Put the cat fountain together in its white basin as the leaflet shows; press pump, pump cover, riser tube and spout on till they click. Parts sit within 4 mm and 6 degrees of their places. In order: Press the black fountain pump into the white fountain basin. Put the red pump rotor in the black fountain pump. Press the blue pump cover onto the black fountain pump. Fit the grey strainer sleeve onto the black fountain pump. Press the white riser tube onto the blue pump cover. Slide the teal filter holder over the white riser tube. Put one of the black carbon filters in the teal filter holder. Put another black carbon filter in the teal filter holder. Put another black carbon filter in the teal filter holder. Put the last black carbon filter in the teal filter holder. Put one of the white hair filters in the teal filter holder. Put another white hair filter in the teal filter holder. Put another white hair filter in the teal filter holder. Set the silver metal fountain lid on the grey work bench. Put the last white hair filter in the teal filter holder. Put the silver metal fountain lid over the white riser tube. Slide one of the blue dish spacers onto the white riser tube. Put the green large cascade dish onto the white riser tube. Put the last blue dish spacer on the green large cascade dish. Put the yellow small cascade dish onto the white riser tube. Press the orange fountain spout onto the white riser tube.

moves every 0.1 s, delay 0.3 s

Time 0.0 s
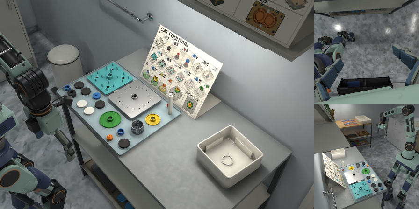C546 R418715411499600500580501440138e354616463

hold
B500499500
B500497499
B501494498
B501491498
B501488497
B501485497
B502482496
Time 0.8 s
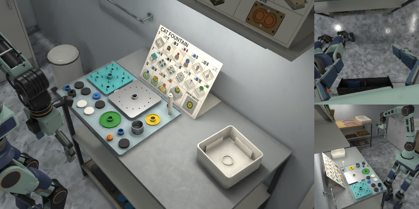C546 R419715409499600500580500440138e356616462

B502479495
B502476494
B502475494
B502473493
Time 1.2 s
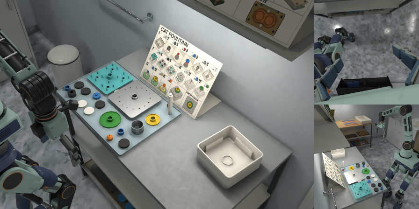C546 R425715405499600500579500439138e362616457

B502470493
B503468493
B503467492
B503465491
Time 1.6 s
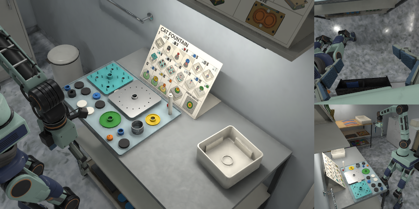C546 R433715396499600500578500437138e372616450

B503464491
B503463491
B503462491
B503461491
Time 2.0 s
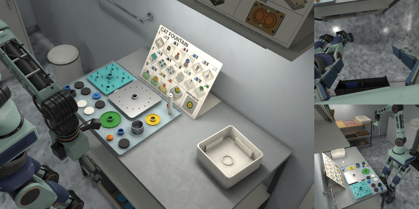C546 R444715385499600500576500435138e384616440

B503461491
B503461491
B503461491
B503461490
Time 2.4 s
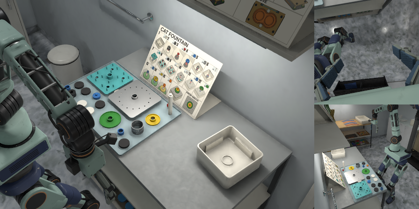C546 R456715373499600500575501433138e398616429

B503462491
B503463491
B503464491
B503466492
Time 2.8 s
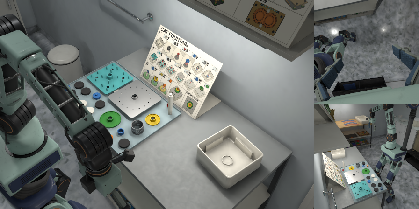C546 R468715360499600500573501431138e411616418

B503467492
B503468492
B502470493
B502472494
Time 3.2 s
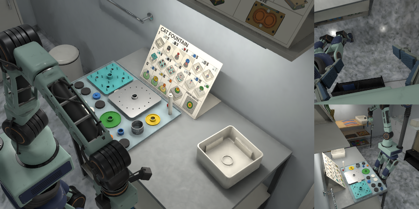C546 R478715348499600500571501429138e423616407

B502475494
B502477494
B502480495
B502482496
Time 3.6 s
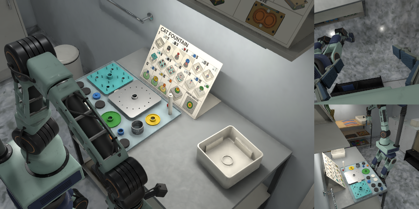C546 R486715337499600500569501428138e432616399

B501485497
B501488497
B501491498
B501494498
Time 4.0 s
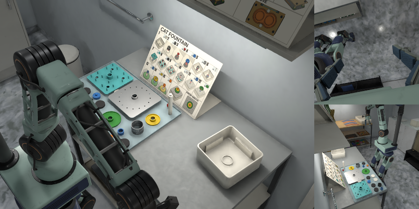C546 R492715331499600500568501427138e438616393

hold
hold
hold
hold
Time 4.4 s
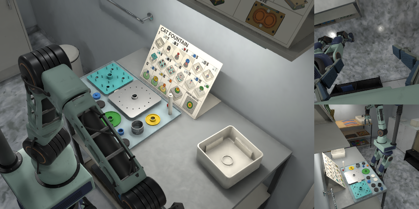C546 R494715328499600500568501426138e440616391

R501500501500500500460
R504501509500500500460
R509503519500500500460
R516506533500499500460
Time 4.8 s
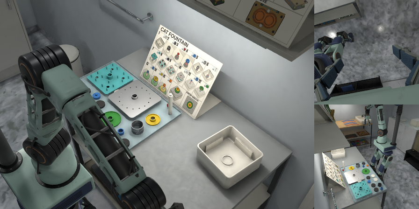C546 R494715328499600500568501426138e440616391

R520507543500498500460
R521508551500497500460
R521509555500497500465
R519509555500498500500
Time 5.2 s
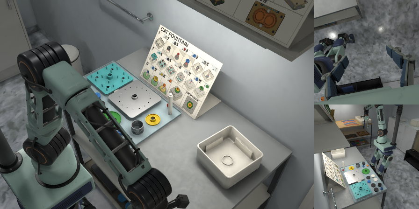C546 R499717338499600500568501427098e439615395

R517510556501497500500
R514510557501497500500
R511510558501497500500
R508510558501497500500
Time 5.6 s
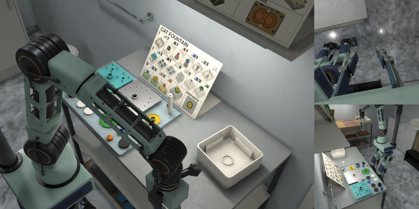C546 R508721362499600499571500430055e437614400

R505511558501496500500
R501512559501496500500
R498512558501496500500
R494511557501496500500
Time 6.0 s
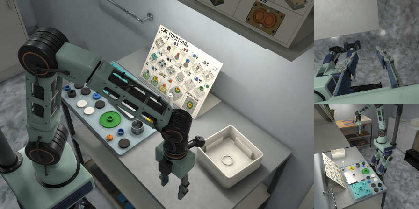C546 R513725387499600499574500433055e437614405

R491511557501496500500
R487512556501496500500
R483512556501496500500
R480512555501496500500
